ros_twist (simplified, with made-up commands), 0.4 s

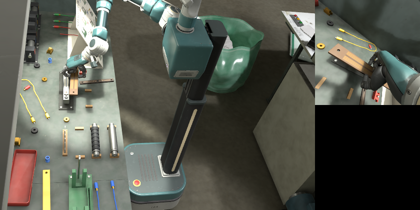R 506 -96 104, -1 -1 -100, 100 -6 -1, 21, tips 17 22 106, 17 71 108, 6 45 65, -10 42 57, -22 41 52. Base. Camera 574 1259 1389, -25 -65 -72, -97 18 18

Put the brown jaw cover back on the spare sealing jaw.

twist: {linear: {x: 0.072, y: -0.032, z: -0.034}, angular: {x: -0.01, y: 0.00, z: 0.07}}
gripper: {position: 0.006}
thumb: {thumb_x: 0.000, thumb_y: 0.000, thumb_z: 0.000}
index: {index_x: 0.000, index_y: 0.000, index_z: 0.000}
middle: {middle_x: 0.000, middle_y: 0.000, middle_z: 0.000}
ring: {ring_x: 0.000, ring_y: 0.000, ring_z: 0.000}
little: {little_x: 0.000, little_y: 0.000, little_z: 0.000}
cmd_vel: {linear: {x: 0.000, y: 0.000}, angular: {z: 0.000}}
